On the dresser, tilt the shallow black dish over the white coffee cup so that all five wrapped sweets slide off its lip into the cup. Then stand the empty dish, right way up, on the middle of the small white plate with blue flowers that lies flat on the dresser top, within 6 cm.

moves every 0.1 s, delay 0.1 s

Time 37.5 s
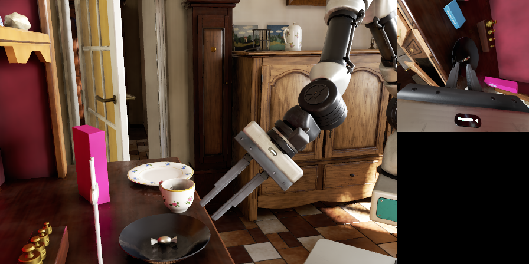C514 R505575402427568493434431530022e592465459

R511506501517483504500
R511506501516484504500
R509505501512487503500
R506504501509491502500
R503502500
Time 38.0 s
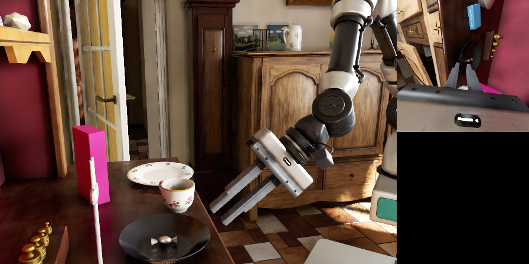C514 R509577402425565491435424498022e593464457

hold
hold
hold
R498503500
R494507499
R489513499
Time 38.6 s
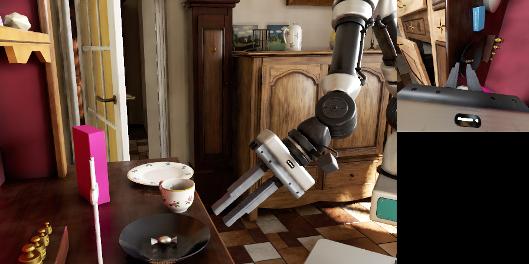C514 R510578402424565490436424492022e593464457

R484517498
R482518498
R483518498e475517501
R486514498
R490510499
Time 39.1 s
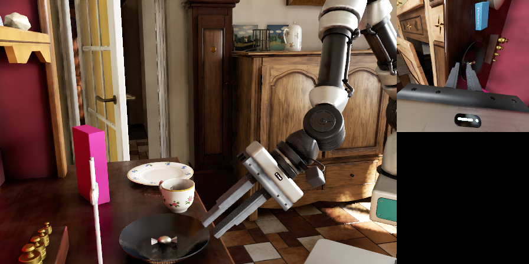C514 R504584402425565490436424492022e585469456

R494505499
hold
hold
R500500500500500500478
R500500500
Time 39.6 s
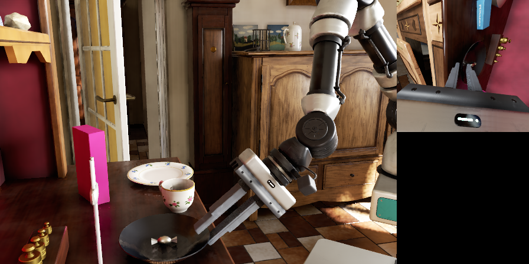C514 R501587401424565490436424492022e581472457

hold
hold
R500499500
R500495500
R500489500
R500477501
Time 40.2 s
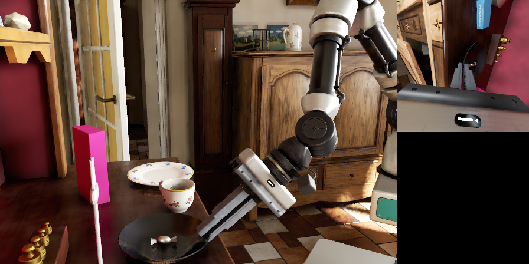C514 R501587401425566490435424492007e581472457

R501466503
R502459505500500502500
R503457508
R503464508
R502473507
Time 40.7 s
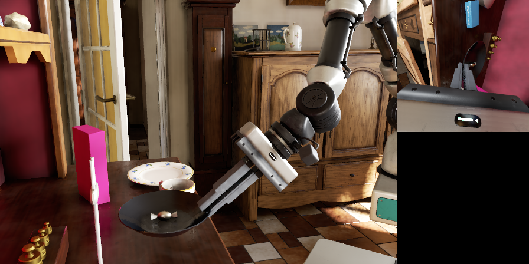C514 R502571404425565490435424492007e595463459

R502484504
hold
hold
hold
hold
R498498501498499501500
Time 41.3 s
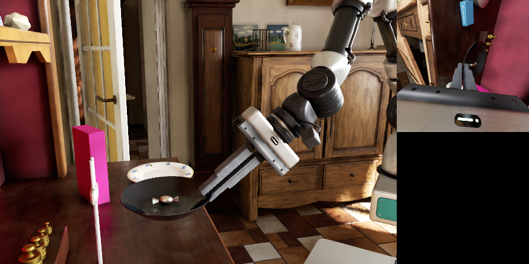C514 R503568405425565490436424492007e598461460

R497498502496498501500
R496497505492497500500
R496496508488496500500
R496494512484496499500
R497493515481495498500
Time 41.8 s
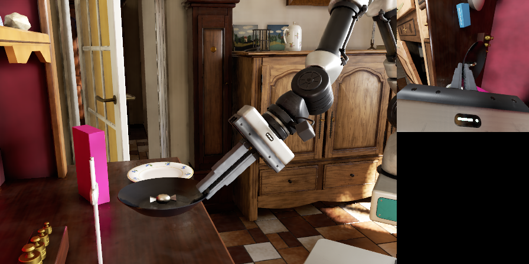C514 R501567406425564481436424496007e599460463

R499493516479495496500
R501493518479495495500
R503492519478496495500e494518575
R505490519478496496500
R507489519477497496500
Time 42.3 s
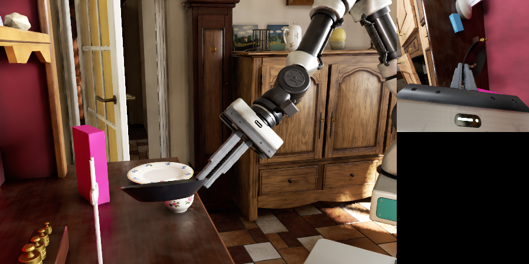C514 R501565413432560458430430513007e599462483

R508488520477497496500
R509488521477497496500
R511488521477497495500
R512488521477498495500
R513489521477498495500
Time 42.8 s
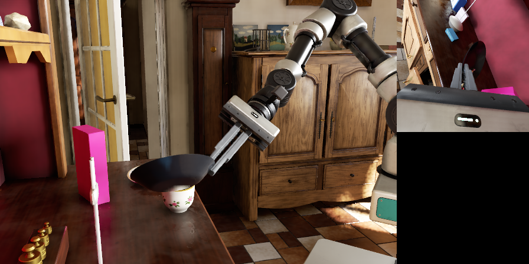C514 R505561421439549438423443530007e599479519

R513490520479499496500
R511491517482499496500
R509493513487499497500
R506495508491499498500
R504497505
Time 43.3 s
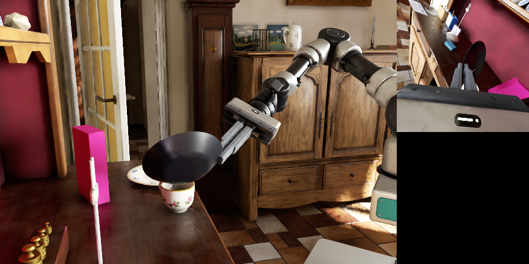C514 R510557429443536426419458542007e606501541

R502498502497500500500
hold
hold
hold
R499500501497500500500
R499500502495500499500
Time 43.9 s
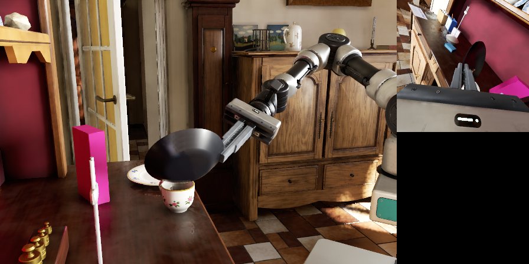C514 R510557429443534425419460543007e608505544

R498500505491500498500
R498500507488500497500
R497499508486501497500
R497498509487501497500
R497497507488501497500
